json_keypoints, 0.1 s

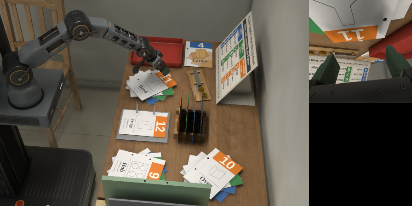R 634 303 97, 41 29 -86, -65 75 -5, 94. Base. Camera 741 -1237 1464, -6 69 -73, 100 9 0
{"arm": {"points": [584.8, 267.9, 200.4, 671.4, 260.4, 99.9, 596.7, 346.3, 93.7]}, "base": [0.0, 0.0, 0.000]}

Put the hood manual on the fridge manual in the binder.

{"arm": {"points": [608.9, 274.5, 191.8, 691.3, 267.6, 87.8, 619.6, 356.2, 87.7]}}
